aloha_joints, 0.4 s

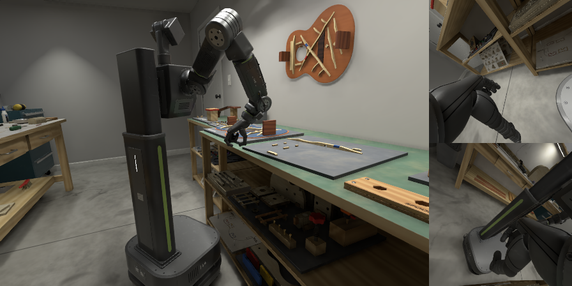R joints 44 134 -99 133 118 -65 -146, 45 -411 826, 0 0 -100, -54 84 0, 11, tips 14 22 90, 14 56 92, 5 36 62, -9 34 56, -18 33 50. L joints 8 43 -112 78 135 69 -31, 128 288 436, 6 5 -100, -98 -21 -7, 81, tips 13 10 103, 18 -89 104, 3 -90 105, -11 -90 102, -24 -88 86. Torso joints 640. Base. Camera -663 -886 1035, 75 62 -22, 63 -77 -5
[0.134, 0.755, -1.955, 1.363, 2.353, 1.197, -0.543, 1.00, 0.013, 0.010, 0.103, 0.018, -0.089, 0.104, 0.003, -0.090, 0.105, -0.011, -0.090, 0.102, -0.024, -0.088, 0.086, 0.770, 2.339, -1.727, 2.316, 2.066, -1.128, -2.550, 0.14, 0.014, 0.022, 0.090, 0.014, 0.056, 0.092, 0.005, 0.036, 0.062, -0.009, 0.034, 0.056, -0.018, 0.033, 0.050, 0.640, 0.000, 0.000, 0.000]

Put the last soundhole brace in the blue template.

[0.132, 0.754, -1.955, 1.366, 2.353, 1.201, -0.545, 1.00, 0.013, 0.010, 0.103, 0.018, -0.089, 0.104, 0.003, -0.090, 0.105, -0.011, -0.090, 0.102, -0.024, -0.088, 0.086, 0.771, 2.340, -1.732, 2.312, 2.066, -1.128, -2.558, 0.15, 0.014, 0.022, 0.090, 0.015, 0.056, 0.091, 0.005, 0.037, 0.062, -0.009, 0.033, 0.055, -0.018, 0.033, 0.050, 0.640, -0.024, -0.025, 0.079]
